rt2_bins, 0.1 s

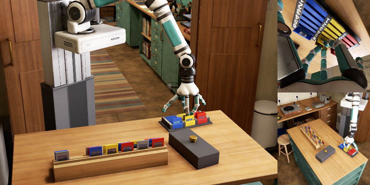R 630 181 72, 13 -5 -99, 65 76 4, 152, tips 0 -119 127, 13 -4 146, 69 95 129, -9 13 147, -15 -5 147. Base. Camera 1633 -1193 858, -65 66 -38, 72 70 0

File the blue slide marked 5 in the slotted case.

0 128 128 130 128 128 128 11 128 128 128 128 128 128 128 128 128 128 128 128 128 128 128 128 128 128
